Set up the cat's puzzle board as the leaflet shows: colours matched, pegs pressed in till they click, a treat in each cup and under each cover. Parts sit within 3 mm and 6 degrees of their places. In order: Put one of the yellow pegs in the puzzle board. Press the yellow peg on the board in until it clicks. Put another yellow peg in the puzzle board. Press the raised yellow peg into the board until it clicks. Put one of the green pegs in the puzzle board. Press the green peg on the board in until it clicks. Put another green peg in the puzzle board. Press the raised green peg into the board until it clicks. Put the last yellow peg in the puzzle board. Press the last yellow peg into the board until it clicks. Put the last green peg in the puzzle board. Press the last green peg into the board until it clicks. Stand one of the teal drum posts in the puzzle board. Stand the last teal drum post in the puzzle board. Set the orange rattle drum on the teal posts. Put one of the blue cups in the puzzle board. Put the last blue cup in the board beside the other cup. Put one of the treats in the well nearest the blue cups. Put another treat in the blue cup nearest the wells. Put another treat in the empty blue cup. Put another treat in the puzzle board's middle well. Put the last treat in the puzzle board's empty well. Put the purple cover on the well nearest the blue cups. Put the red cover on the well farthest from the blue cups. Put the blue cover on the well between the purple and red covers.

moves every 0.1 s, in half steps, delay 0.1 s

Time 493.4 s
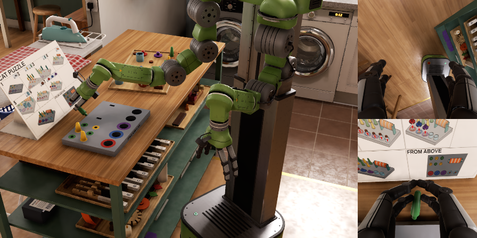C532 R389737666440577523536500593000t518493646i518506646m482514646r482484646e497704678 L534721537500600500441500581126t518574647i518426647m482426647r482574647e576686595

R515480496
R516478495
R516478495
R518482494t500503499i500496499
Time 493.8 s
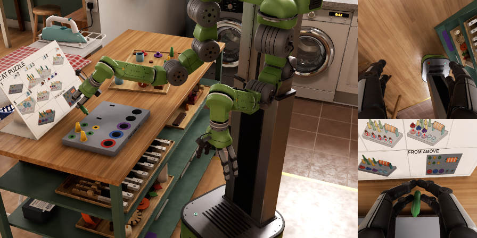C532 R392733664440576523536500593000t518493646i518506646m482514646r482484646e499704678 L534721537500600500441500581126t518574647i518426647m482426647r482574647e576686595

R521484494
R522486493
R524490492
R524492492
